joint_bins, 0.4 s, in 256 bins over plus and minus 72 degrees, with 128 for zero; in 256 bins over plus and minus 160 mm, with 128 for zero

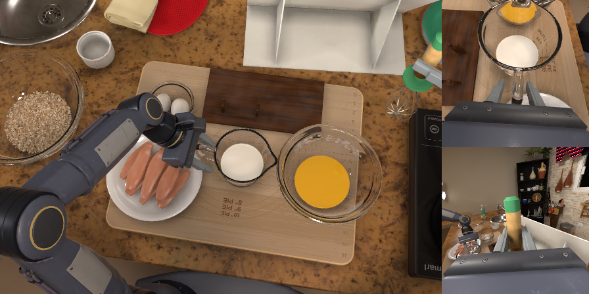R joints 50 18 38 74 56 72 87, 550 -274 1259, 53 85 -7, 85 -53 1, 26. L joints -5 20 -1 106 19 57 79, 416 93 973, -5 -58 -82, -100 9 0, 47. Torso joints 470. Base. Camera 119 3 1914, 33 7 -94, 14 -99 -2

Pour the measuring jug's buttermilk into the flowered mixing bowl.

128 128 128 128 128 128 128 0 128 128 128 128 128 128 128 0 128 128 128 128
